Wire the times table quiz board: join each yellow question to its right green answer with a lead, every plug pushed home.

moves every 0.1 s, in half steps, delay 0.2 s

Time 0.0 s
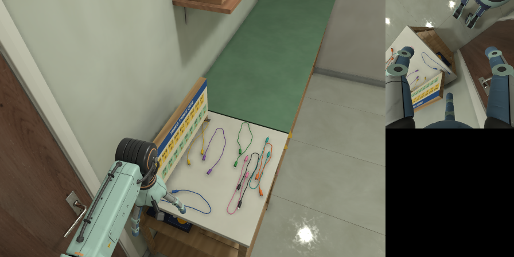C547 R457693348500600500400500507142t500418647i571541647m429541647e434647267

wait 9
R500502500t500501500i499500500m501500500
R496508502500494496500t500512500i490494500m510494500
R492516506501486493500
R486524509501480488500t500510499i491495499m509495499
R486532511501476484500t500507499i491495499m509495499
R484536512500472482500t500506500i490495500m510495500
R480540514500468482500t500505500i490494500m510494500
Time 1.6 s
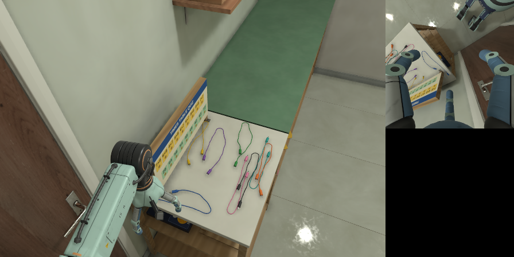C547 R456696349505600501400505498123t500430647i560535647m440535647e434647266

R480542514502468481500t500506500i489494500m511494500
R482542513502468481500t500507500i490494500m510494500
R481542511502468481500t500508500i490494500m510494500
R479542512502468481500t500509500i490494500m510494500
R480542514502468481500t500509500i490494500m510494500
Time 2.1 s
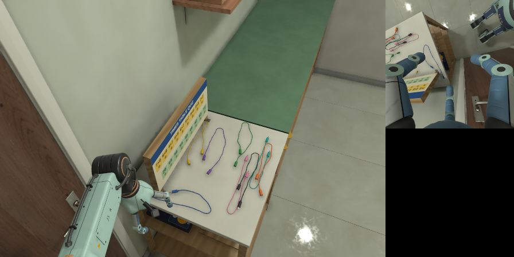C547 R452707353522597506407522470093t500440646i545526647m455526647e435647263

R482542513500468482500t500509500i490494500m510494500
R482542513500468482500t500511500i490494500m510494500
R481542511502468481500t500512500i489494500m511494500
R481542511502468481500t500512500i489494500m511494500
R481542511502468481500t500512500i495497500m505497500
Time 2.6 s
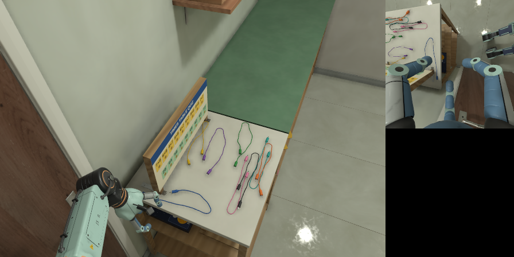C547 R447719357536592515426538444061t500455647i530517647m470517647e437647263

R482542513502468481500t500512500i495497500m505497500
R482542513500468482500t500511500
R482542513500468482500t500506498i489494496m511494496
R483542511502468481500t500504500i499499500m501499500
R485538510501472484500t500506498i492495497m508495497
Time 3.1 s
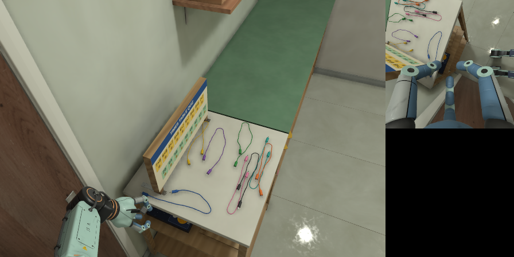C547 R442730361545584529454550426032t500474647i520512647m480512647e438647266

R486532509500476487500t500501501i504502502m496502502
R490522507502484490500i504502501m496502501
R495514503502490495500
R498508501501494497500
hold
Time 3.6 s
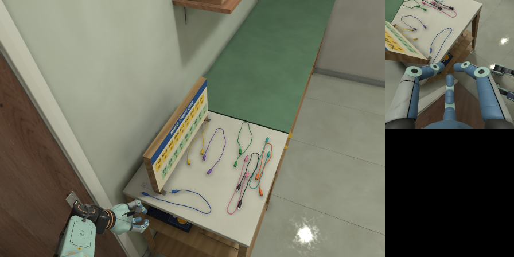C547 R439739364549577541480555419024t500479646i517509646m483509646e437647269

hold
R500500500
hold
B500498500
B500496500
B500493500
B500489500
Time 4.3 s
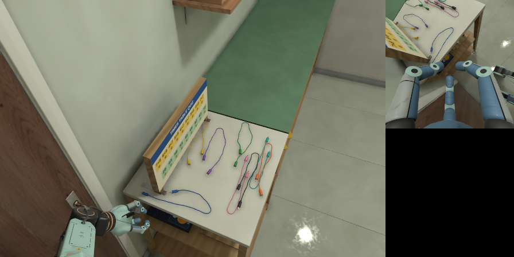C547 R438740364549576542483556419028t500478647i519511646m481511646e437647270

B501486500
B501483500
B501480500
B500478500
B500476499
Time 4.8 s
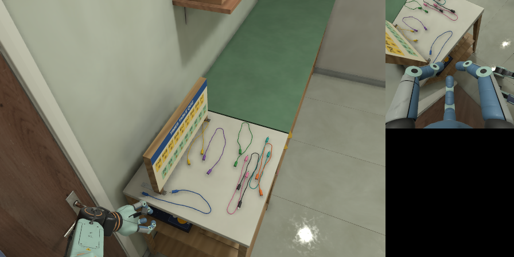C547 R445740364549576542483556419028t500478647i519511646m481511646e443647269

B501473499
B501471500
B501468500
B501467500
B501465500
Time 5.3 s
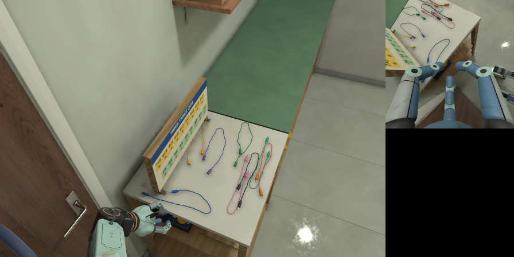C547 R458740363549576542483556419028t500478647i519511646m481511646e457647269

B501464500
B501463499
B502462499
B502461500
B501461500
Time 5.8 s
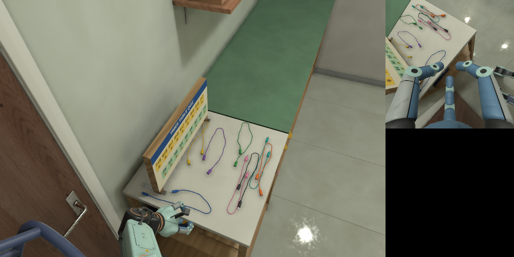C547 R478740362549576542483556419028t500478647i519511646m481511646e476647268

R500500500 B501461499
B501461499
B501461500
B501462500
B501462500
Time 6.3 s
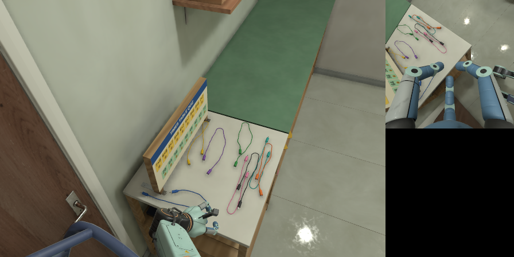C547 R499740362549576542482556419028t500478647i519511646m481511646e498647267

B501463500
B501465500
B501466499
B501468499
B501470500
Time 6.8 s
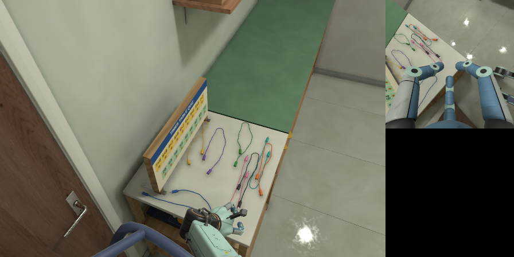C547 R520740361549576542482556419028t500478647i519511646m481511646e518647266

B501473500
B501475500
B501477500
B501479500
B501482499
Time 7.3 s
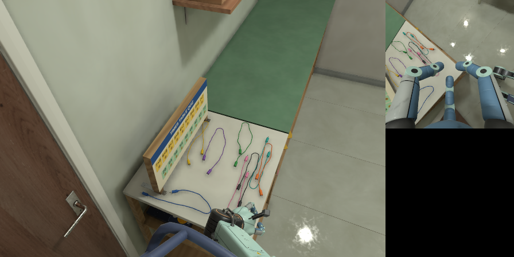C547 R536740360549576542482556419028t500478647i519511646m481511646e534647266

B500485499
B500488500
B500491500
B500494500
hold
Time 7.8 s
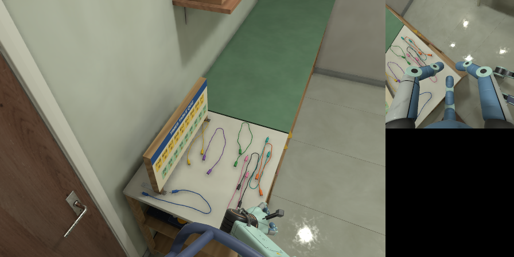C547 R545740360549576542482556419028t500478647i519511646m481511646e543647265

B501499501
B501498502
B502496503
B503494505
B504492507
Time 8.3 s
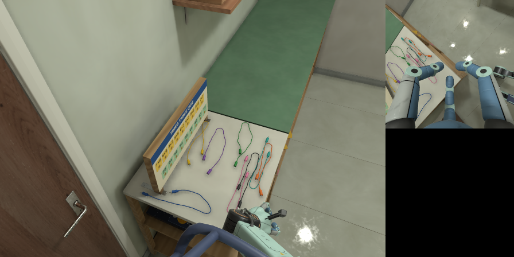C547 R547740360549576542483556419028t500478647i519511646m481511646e545647265

B505491508
B506489509
B507487511
B507485513
B508484514
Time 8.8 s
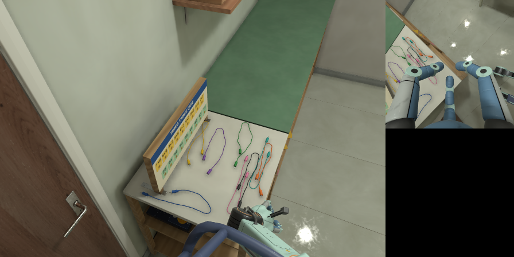C547 R549740362548576543485556419028t500478647i519511646m481511646e550647267

B509482515
B510480517
B511479519
B512478520
B513476521
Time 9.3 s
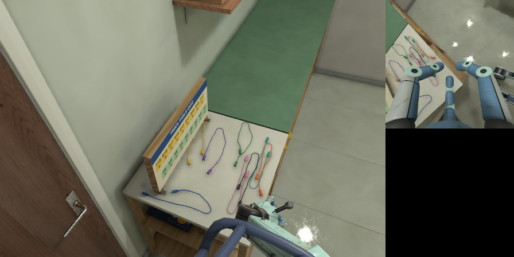C547 R553740366545576546489556418028t500478647i519511646m481511646e559647272

B513474522
B514473523
B515472524
B516471525
B516470526
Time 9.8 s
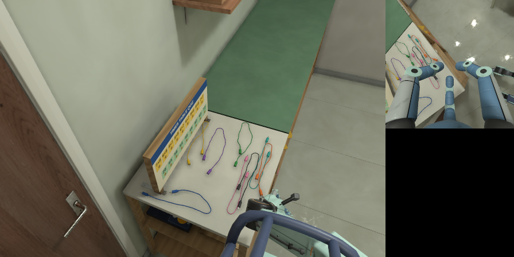C547 R558740373541576549496556417028t500478647i519511646m481511646e571647279

B517468528
B517467529
B518466529
B519465530
B519465531
